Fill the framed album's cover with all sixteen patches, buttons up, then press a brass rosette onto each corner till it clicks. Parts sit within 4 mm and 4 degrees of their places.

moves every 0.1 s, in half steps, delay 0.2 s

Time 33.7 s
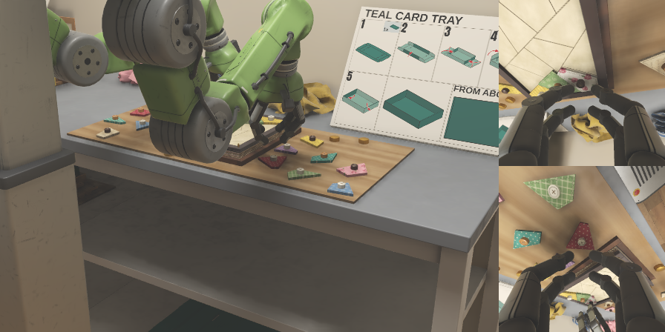C522 R512604556492594533402500479022t518481647i518519647m482518646r482482646e479575475 L493602613534591522435506576022t519519647i518481647m482482646r482518646e418565547

L430496510501486503500
L409500512498484504500
L392500515498484504500
L380500516500486504500
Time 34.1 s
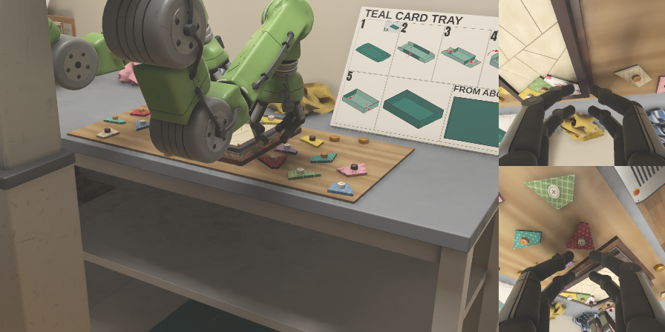C522 R512604556492594533402500479022t518481647i518519647m482518646r482482646e479575475 L480602615530592525428504569022t519519647i518481647m482482646r482518646e412567544

L376500516500484504500
L377500514500484504500
L378500515500484504500
R500500500 L383500515498484504500
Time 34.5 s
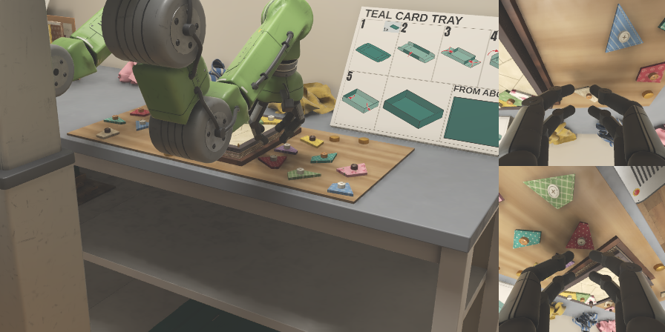C522 R512604556492594533402500479022t518481647i518519647m482518646r482482646e479575475 L451602620524593529420503560022t519519647i518481647m482482646r482518646e402569539

L392500515498484504500
L407502511500484504500
R498498499 L423500510500484504500
L443502507500486504500
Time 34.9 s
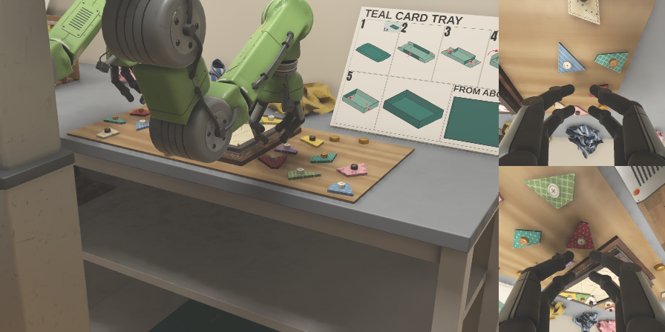C522 R512604556492594533402500479022t518481647i518519647m482518646r482482646e479575475 L431602623520593530414502551022t519519647i518481647m482482646r482518646e396569535

L460506504498488504500
L475510501498492504500
L488508501
L496506500
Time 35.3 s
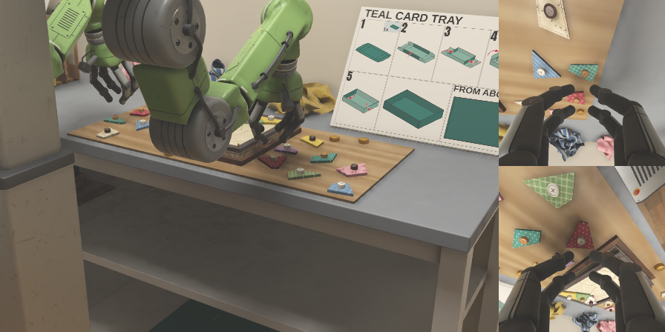C522 R512604556492594533402500479022t518481647i518519647m482518646r482482646e479575475 L421604625515594531410500544022t519519647i518481647m482482646r482518646e395570535

hold
hold
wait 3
L502498496
hold
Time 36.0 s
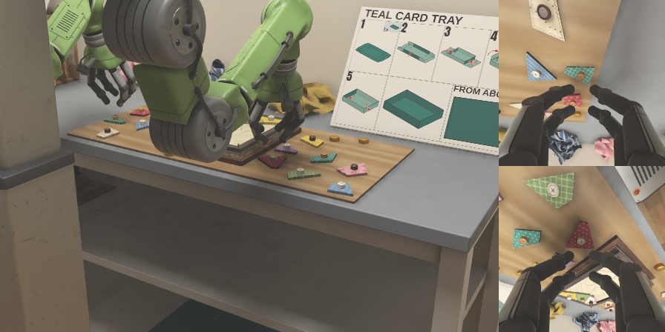C522 R512604556492594533402500479022t518481647i518519647m482518646r482482646e479575475 L421604625515594531410500543022t519519647i518481647m482482646r482518646e395570534

L501500498
hold
hold
R501502498501502498500
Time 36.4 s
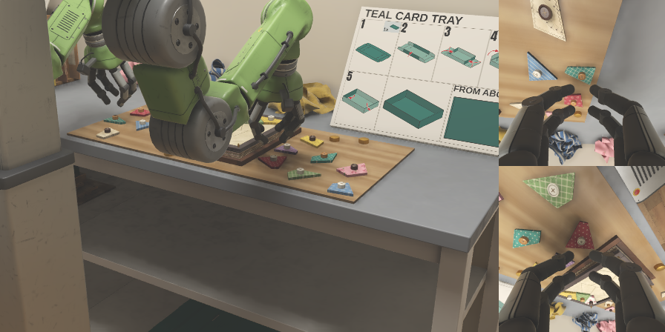C522 R512604556492594533402500479022t518481647i518519647m482518646r482482646e479575475 L421605625515594531410500544022t519519647i518481647m482482646r482518646e395570534

R501506498
R499514497500500500500
R499520497
R501524498
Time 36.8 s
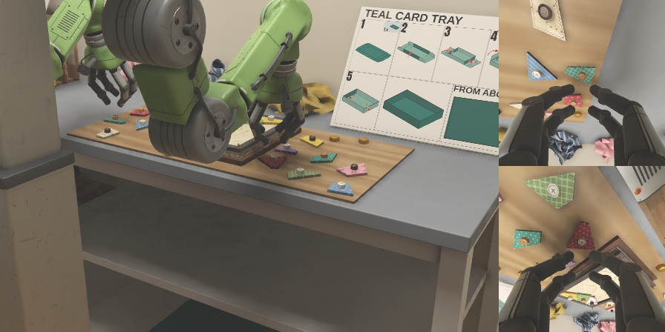C522 R512605556493594534402500480022t518481647i518519647m482518646r482482646e479575474 L421605625515594531410500544022t519519647i518481647m482482646r482518646e395570534

R501524498
R499522497
R499518497
R499512497
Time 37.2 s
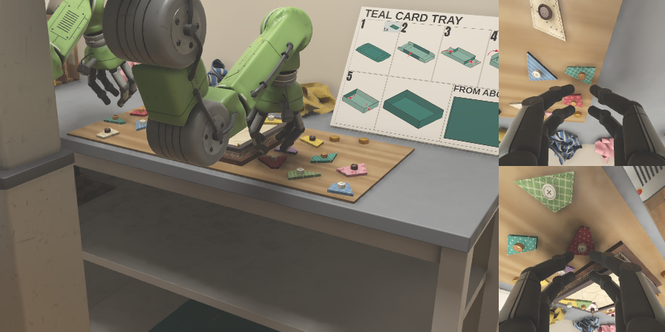C522 R512611556493594533402500479022t518481647i518519647m482518646r482482646e478576473 L421605625515594531410500544022t519519647i518481647m482482646r482518646e395570534

Rt500503500i500497500m500498500r500502500
Rt500505500i500495500m500496500r500504500
Rt500505500i500495500m500496500r500504500
R501502498t500505500i500495500m500496500r500504500
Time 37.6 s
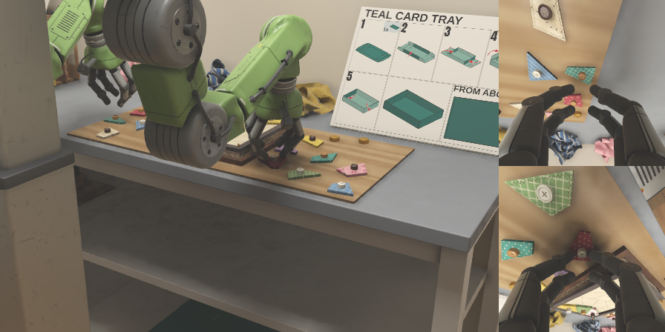C522 R512613556493594533402500479019t518483647i518518647m482518646r482482646e478576473 L421605625515594531410500544022t519519647i518481647m482482646r482518646e395570534

Rt500505500i500495500m500496500r500504500
Rt500500499i500498500m500496500r500504500
Rt500499499i500500499m500495500r500505500
Ri500500499m500495500r500505500
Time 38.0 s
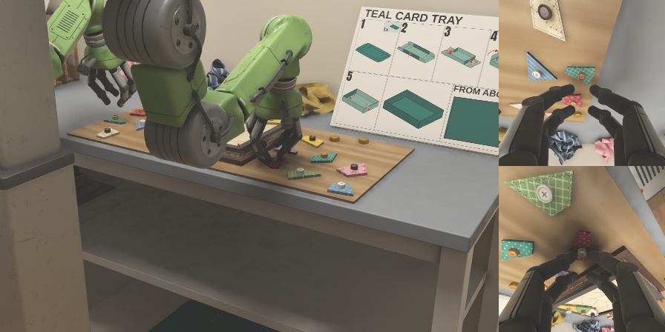C522 R512613556493594533402500479011t518487647i518515647m482512646r482488646e478576473 L421605625515594531410500544022t519519647i518481647m482482646r482518646e395570534

Rm500495500r500505500
Rt500499500m500495500r500505500
Rt500501500i500499500m500499499r500501499
Ri500497500m500498499r500502499
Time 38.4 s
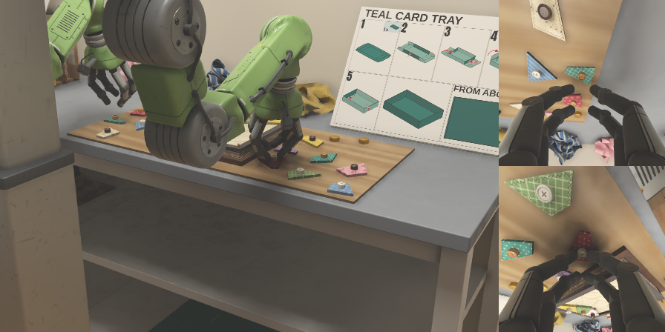C522 R512613556493594533402500479013t518486646i518515646m482507647r482493647e478576473 L421605625515594531410500544022t519519647i518481647m482482646r482518646e395570534

Rt500502499i500497499m500498498
R501498498
R501494498t500502500r500502499
R500482500
R498470499
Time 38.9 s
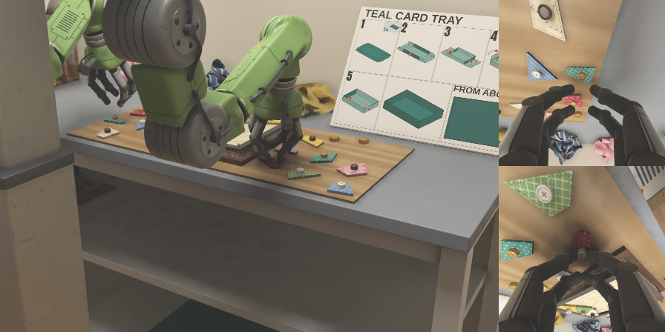C522 R512612556493594533402500479011t518487646i518514646m482507646r482493646e478576473 L421605625515594531410500544022t519519647i518481647m482482646r482518646e395570534

R498464504500502500500r500502499
R496462512500504500500m500497499
R495464536500506500500r500503499
R495468563500510500500
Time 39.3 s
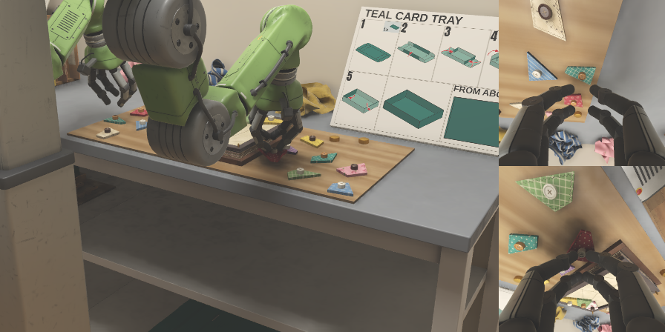C522 R512607557494594533402500481010t518487646i518514646m482507646r482493646e479575475 L421605625515594531410500544022t519519647i518481647m482482646r482518646e395570534

R493478590500516500500 L500498500500498500500
R492488606500518500500i500498500
R489496606503518499500
R489500597503516499500
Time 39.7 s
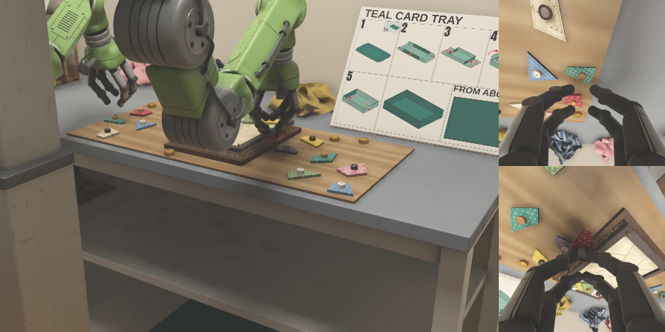C522 R511601576497594533400500491010t518487646i518514646m482507646r482493646e485572490 L421604625514594531410500543022t519519647i518481647m482482646r482518646e395570535

R493504577503514499500t500502499
R496506552502512501500
R497508528502508501500
R499506511
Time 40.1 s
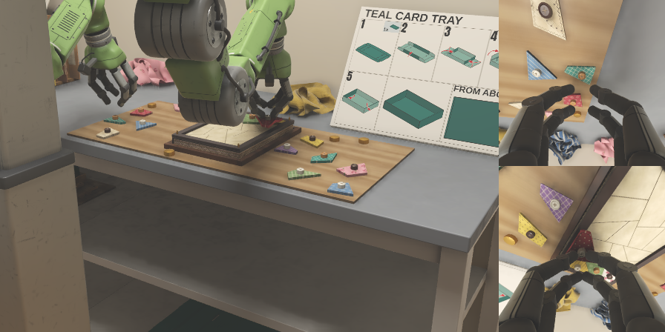C522 R511602592501594534400501501010t518488646i518513646m482507646r482493646e487569503 L421605625514594531410500543022t519519647i518481647m482482646r482518646e395570534

R502504501
R501502498i500498499
hold
R499500497 L499500497
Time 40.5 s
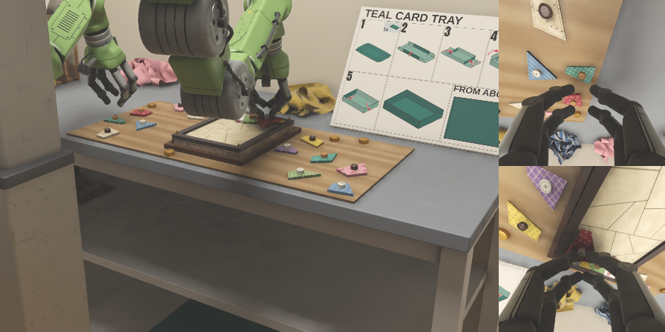C522 R510603595501594534400500503009t518488646i518513646m482507646r482493646e487568504 L421604625514594531410500543022t519519647i518481647m482482646r482518646e395570534

Ri500498500
hold
R499498497499500497500
R496502496493494492500 L501502498
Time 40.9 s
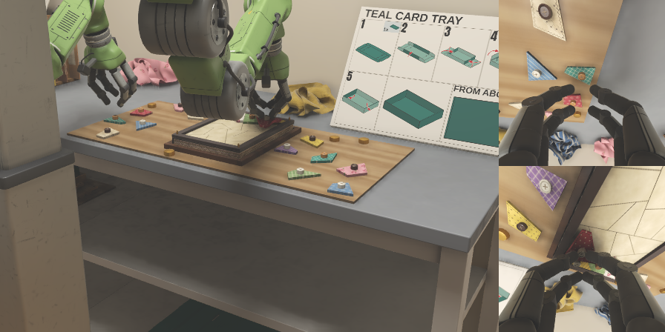C522 R510603595501594534400500503009t518488646i518513646m482507646r482493646e487569504 L421605625514594531410500543022t519519647i518481647m482482646r482518646e395570534

R491506495487490487500 L499508497
R490506497488490487500 L499520497
R494504499492494489500 L498530499
L500530500
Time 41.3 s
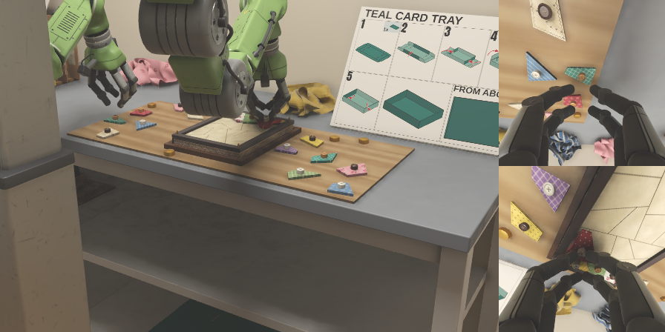C522 R509604595506596528400507498009t518488646i518513646m482507646r482493646e485567506 L421606625514594531410500543022t519519647i518481647m482482646r482518646e395570534

L501526498t500497500i500503500m500502500r500498500
L502516496t500495500i500505500m500504500r500496500
L500506496500502500500t500495500
Lt500495500i500505500m500504500r500496500
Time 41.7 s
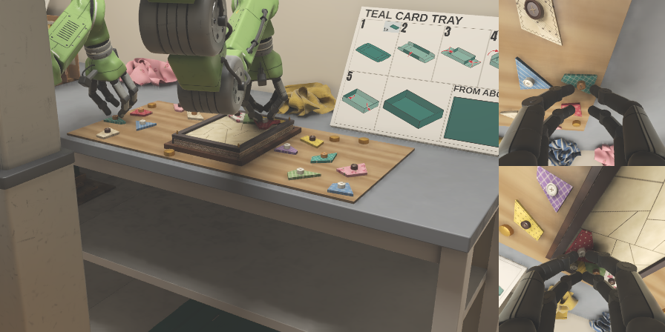C522 R509605595509596526401510496009t518488646i518513646m482507646r482493646e485567507 L421613625514594531410500543017t519516647i518483646m482484646r482517646e395571533

Lt500495500i500505500m500504500r500496500
Ri500498499 Lt500497500i500505500m500504500r500496500
Lt500500499i500500499m500504500r500496500
L501504498i500500499m500504500r500496500
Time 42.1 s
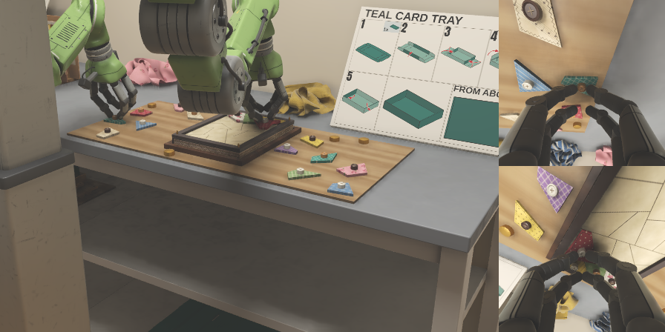C522 R509605594509596526401510496009t518488646i518513646m482507646r482493646e485567507 L421612625515594531410500543011t519513647i518486647m482488646r482513646e395571533

R502500496502500505500 Lm500504500r500496500
R504498497503500513500 Lm500505500r500496500
R506498496503500517500 L499502497t500501500i500499500m500505500r500496500
R506498496503502517500 Lt500499500i500502500m500502499r500498499
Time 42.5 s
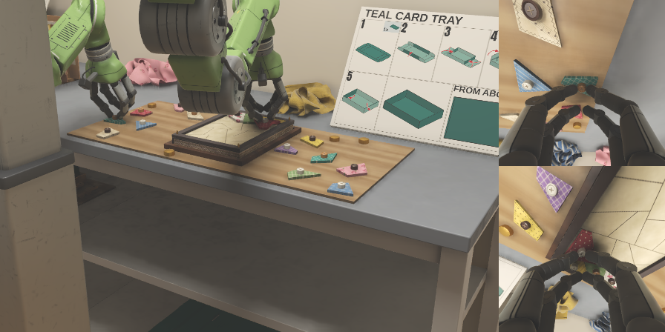C522 R509605594505596527400506496008t518488646i518513646m482507646r482493646e486567506 L421613625515594531410500543012t519513646i518486646m482493647r482508646e395571533

R504498496503502513500
R502498496503500508500 Lt500498500i500503500m500502499r500497499
Lm500502499
hold
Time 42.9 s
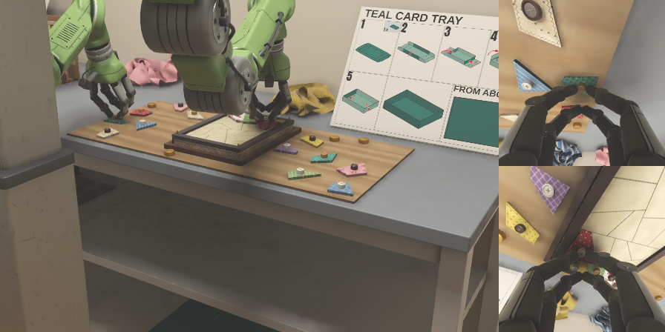C522 R510604594496596529400496497008t518488646i518513646m482507646r482493646e488567506 L421613625515594531410500543012t519513646i518486646m482493646r482507646e395571533

hold
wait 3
R498500499498502499500
R498502499
R498504499
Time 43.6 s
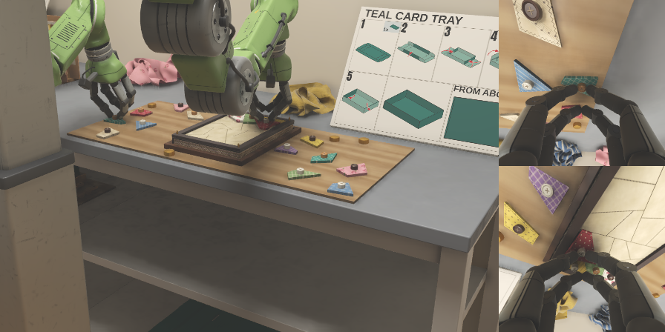C522 R510605594496596529400496497008t518488646i518513646m482507646r482493646e488567506 L421613625515594531410500543011t519513646i518486646m482493646r482507647e395571533

R501504498
R503504499
R504504500
R504502502
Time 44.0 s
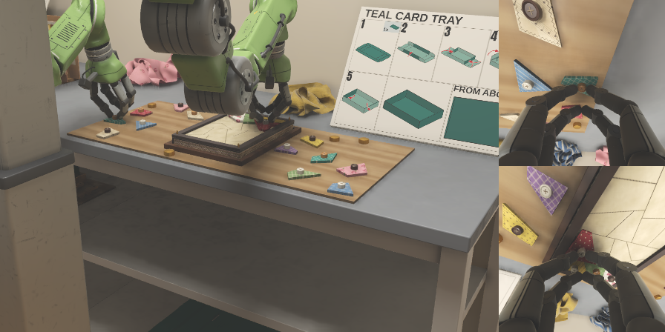C522 R510606594496596528400496498009t518488646i518513646m482507646r482493646e488567506 L421613625515594531410500543011t519513646i518486646m482493646r482507647e395571533

Rt500501500
R503500499
R501500498
hold
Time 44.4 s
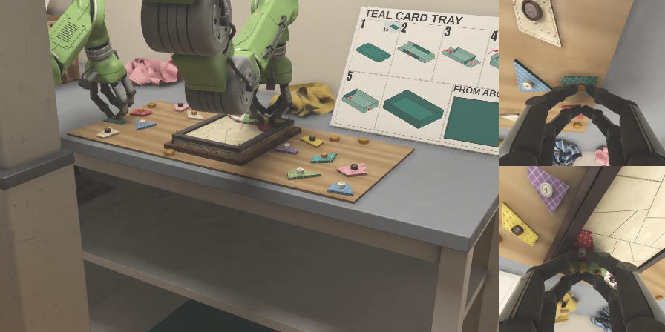C522 R511606594496596529400496498009t518488646i518513646m482507646r482493646e488567506 L421613625515594531410500543011t519513646i518486646m482493646r482507647e395571533

hold
R502500496
hold
R502500496
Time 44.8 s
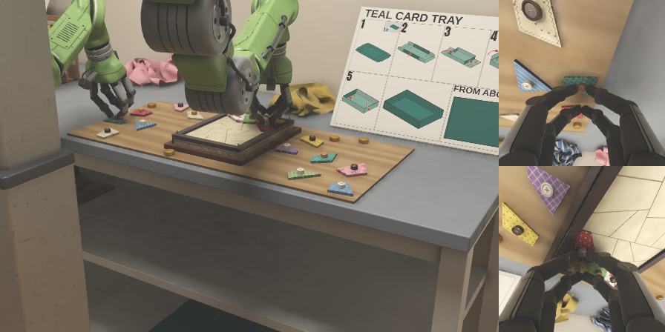C522 R511606594496596529400496498009t518488646i518513646m482507646r482493646e488567506 L421613625515594531410500543011t519513646i518486646m482493646r482507647e395571533

R503500495
hold
hold
Rt500498500i500499500m500501500r500499500
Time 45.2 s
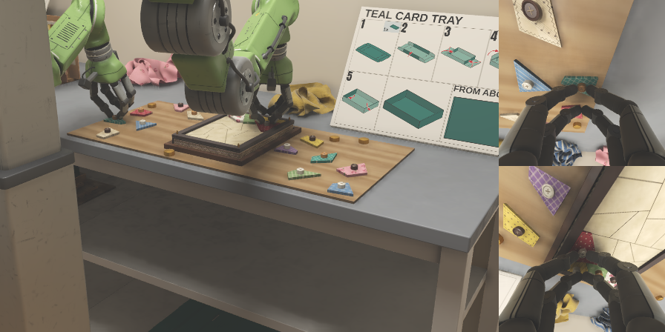C522 R511606594496596529400496498009t518489646i518514646m482507646r482493646e488567506 L421613625515594531410500543011t519513646i518486646m482493646r482507647e395571533

Rt500495500i500502500m500507500r500493500
Rt500493501i500504501m500511501r500489501
Ri500504500m500510501r500490501
Ri500503500
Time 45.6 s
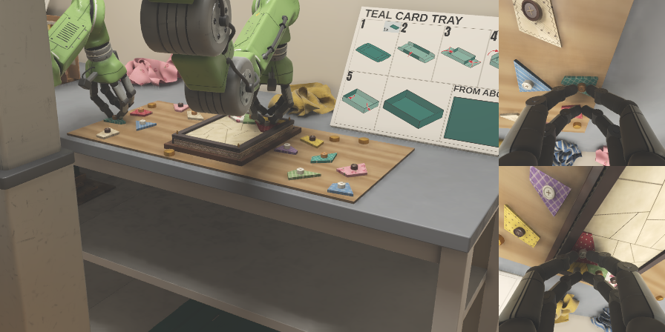C522 R511606594496596528400496498015t518485646i518516647m482512646r482488646e489567506 L421613625515594531410500543011t519513646i518486646m482493646r482507647e395571533

R500498500t500498500r500497500
Rt500498500
hold
R499496497
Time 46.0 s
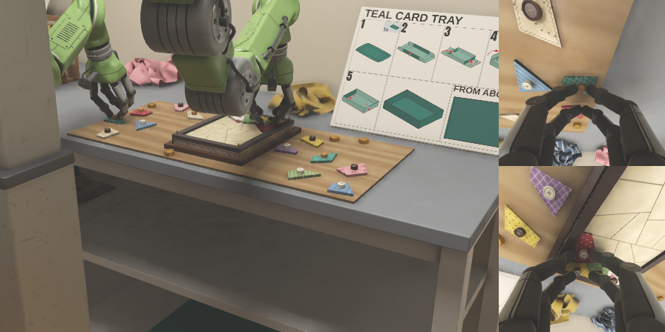C522 R511606594496596528400496498021t518482647i518519647m482518647r482482647e489567506 L421613625515594531410500543011t519513646i518486646m482493646r482507647e395571533

R499492497i500499500
R500486500
R500480500
R499476497
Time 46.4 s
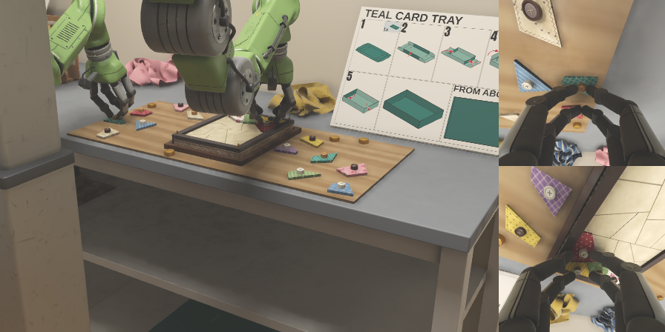C522 R511605594496596529400496498021t518481647i518519647m482518647r482482647e489567506 L421613625515594531410500543011t519513646i518486646m482493646r482507647e395571533

R499476497
R498478499
R500484500
R501490498
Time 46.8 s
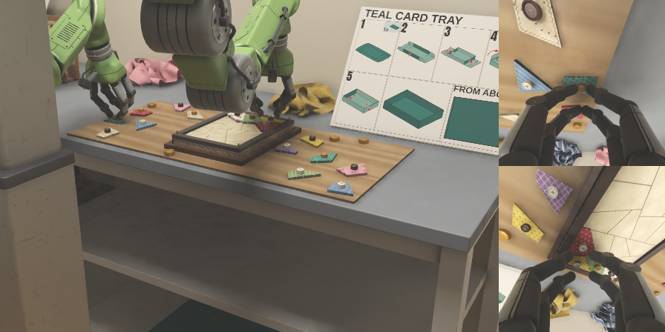C522 R511600594496596529400496498021t518481647i518518647m482518647r482482647e489566507 L421613625515594531410500543011t519513646i518486646m482493646r482507647e395571533

hold
hold
hold
R499498497500498500500 L499500497
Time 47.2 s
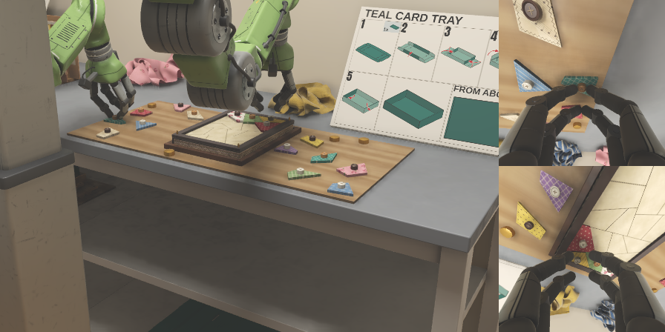C522 R511599594496596529400496498021t518481647i518518647m482518647r482482647e489565508 L421613625515594531410500543011t519513646i518486646m482493646r482507647e395571533

R504498493502494501500 L499496497
R513498482502482501500 L501482498500504500500
R523498467503470499500 L504468496502510501500t500497499i500503499m500503499r500497499
R538500447503462499500 L511462488502526501500
R553498430503458499500 L519462480500544500500
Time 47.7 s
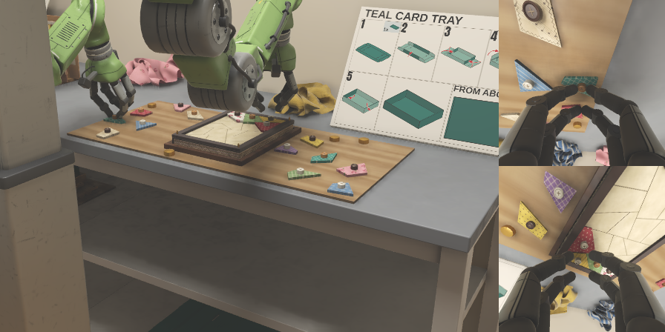C522 R513599591493595529401496488021t518481647i518518647m482518647r482482647e491566505 L421610625515594530411500545011t519513647i518486647m482493646r482507647e395571533

R566498417503456499500 L532464471498558499500
R575500408501456498500 L543468463500566500500
R579500401501456498500 L552478455500568500500
R578500403502454501500 L557490448498568499500
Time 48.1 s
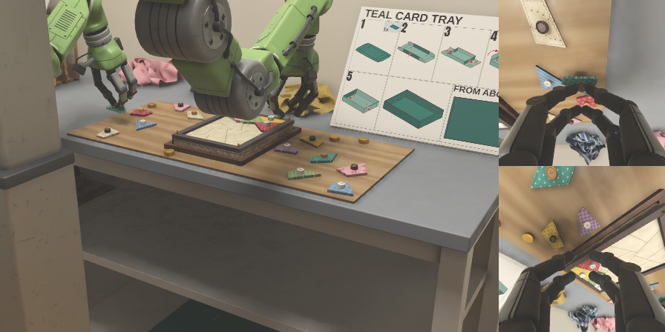C522 R526599573484595527411498455021t518481647i518518647m482518647r482482647e495567497 L428602619526594522437499577011t519513646i518486647m482493647r482506647e395568534

R573500409502454501500 L559496445498568499500
R566502417501456498500 L559498445501568498500
R556508430501456498500 L558500442501570498500
R544512444500456500500 L558500442498570499500
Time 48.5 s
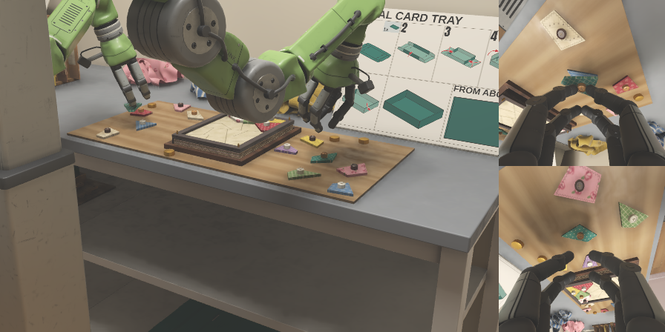C522 R540599555476594523428499431021t518481647i518518647m482518647r482482647e501563491 L439600608533594509476500597011t519513646i518486647m482493647r482506647e396566534

R530516459500462500500 L557498444498568499500
R519516471502470501500 L557498446500568500500
R509514482500482500500 L555500445500568500500
R502508492501490498500e502492501 L555498445498568499500e512492508
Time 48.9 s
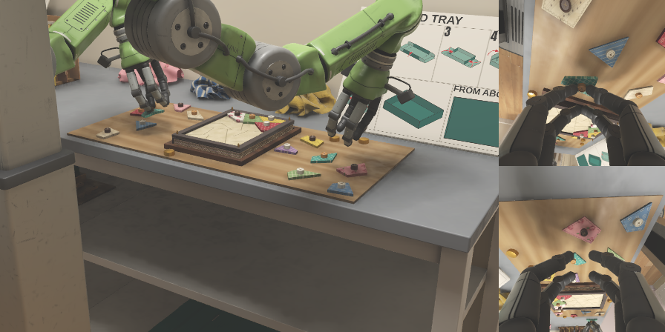C522 R548602543469594516453500412021t518481647i518518647m482518647r482482647e505558490 L453601594532594489533500594011t519513646i518486647m482493647r482506647e399564535

R499504497 L552498446498568499500
L548498448498568499500
R498500499 L546500449499570497500
L542498456501568498500
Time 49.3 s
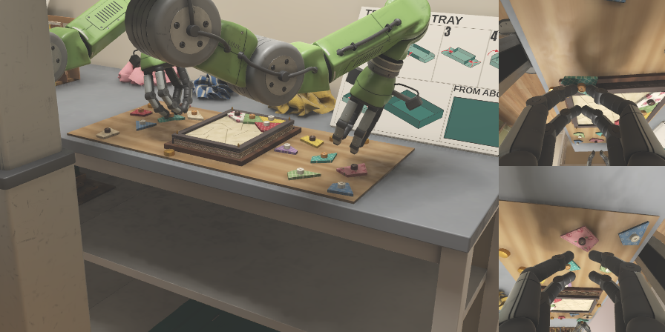C522 R549604542469594515457500410021t518481647i518518647m482518647r482482647e505557489 L463601583523594476571501571011t519513646i518486647m482493647r482506647e405560538

L534500463500568500500
L524502470500566500500
L514504480499556497500
L506506488499546497500
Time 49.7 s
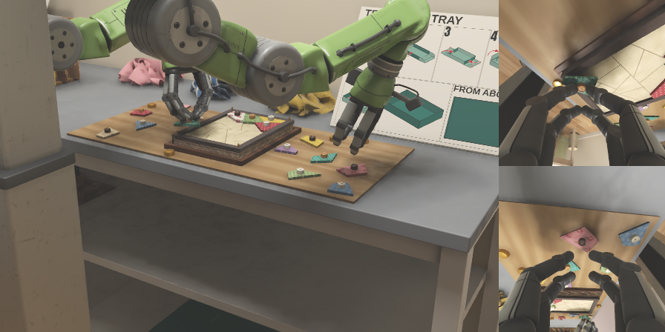C522 R549604542469594515457500410021t518481647i518518647m482518647r482482647e505557489 L471601573508594467596501526011t519513646i518486647m482493647r482506647e412553541

L502508492500528500500
Re502502501 L500508496500512500500e506488501
L498504499501504498500
hold
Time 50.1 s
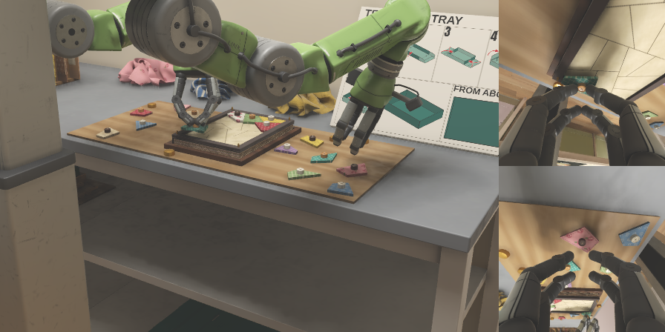C522 R549604542469594515457500410021t518481647i518518647m482518647r482482647e505557489 L473603571499594465600501498011t519513646i518486647m482493647r482506647e415550542

hold
hold
hold
hold
L496500500
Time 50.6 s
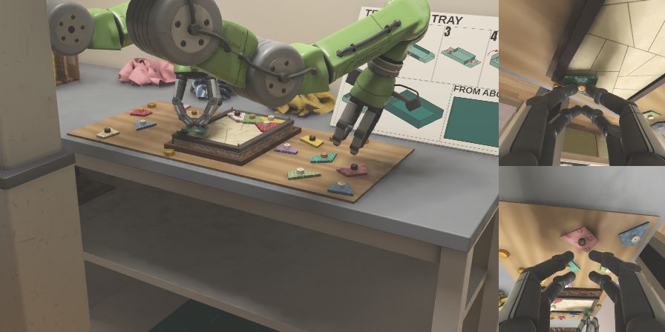C522 R549604542469594515457500410021t518481647i518518647m482518647r482482647e505558490 L473603571499594466600500497011t519513646i518486647m482493647r482506647e415549542

hold
R496498500
hold
hold
R496504498 L500502500502500501500
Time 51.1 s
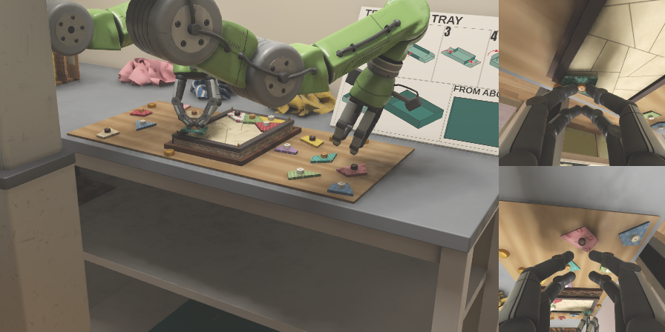C522 R549604542469594515457500410021t518481647i518518647m482518647r482482647e505558490 L472603571499594466600500497011t519513646i518486647m482493647r482506647e415549542

R496510498 L504504502
R496520500 L504504500501502503500
R496530500
R496532500500502500500 L498500499
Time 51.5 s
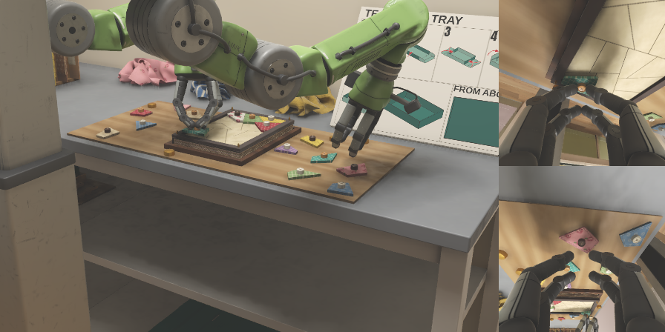C522 R548606542469594515457500410021t518481647i518518647m482518647r482482647e505559489 L473604571498594466600501497011t519513646i518486647m482493647r482506647e416550542

R496526498t500503500i500497500m500497500r500503500
R496518498t500505500i500495500m500495500r500505500
R498508499i500495500m500495500r500505500 L498500499
Rt500505500i500495500m500494500r500505500
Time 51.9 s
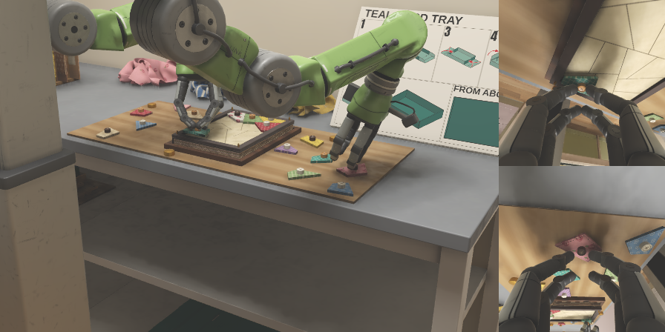C522 R548613542469594515456500410016t518484647i518516647m482516647r482484647e504562489 L473604571497594466600502496011t519513646i518486647m482493647r482506647e416549542

Rt500505500i500495500m500494500r500506500
Rt501500500i500499500m500494500
Rt500499500m500494500r500506500
Rm500494499r500506499
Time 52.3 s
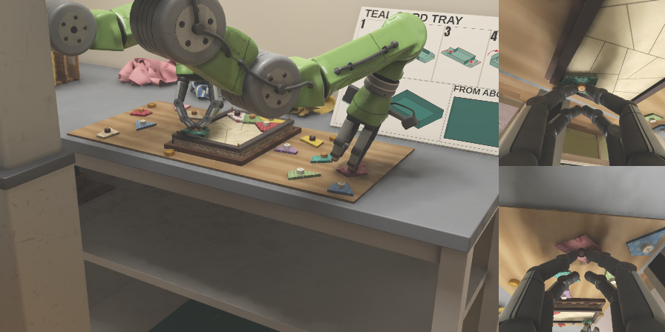C522 R548612542469594515456500410012t519486647i518514647m482509647r482491647e504562489 L473604571497594466600501496011t519513646i518486647m482493647r482506647e416550542

Rt500504498i500494498m500497498r500503498 L498498499501498498500
L498500499
Rt500504499 L498502499
Rm500498499r500502499 L498504499
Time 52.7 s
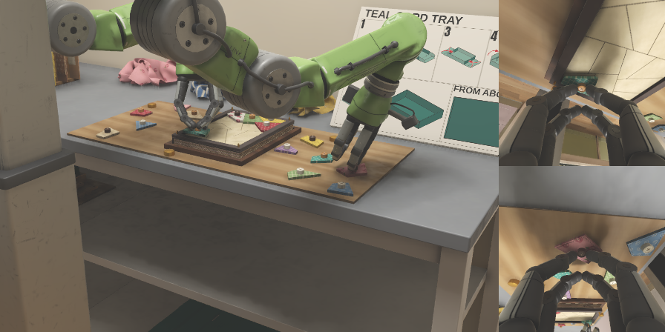C522 R548613542469594515456500410010t519487646i518513647m482507646r482493646e504562489 L473604571498594467600501497011t519513646i518486647m482493647r482506647e415550542

L496506500
L494506499
L495504497
L496502498
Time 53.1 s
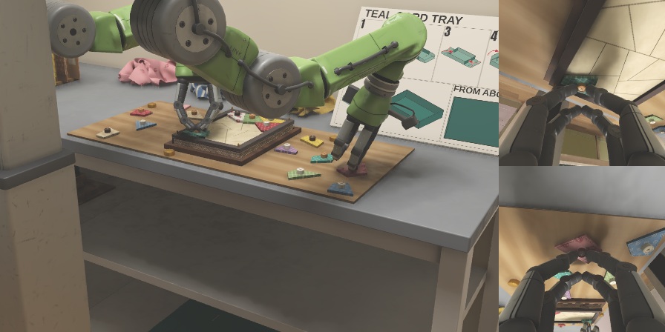C522 R548613542469594515456500410010t518487647i518513647m482507646r482493646e504562489 L473606571498594467600501497011t519513646i518486647m482493647r482506647e415551542

L496502498
hold
hold
hold
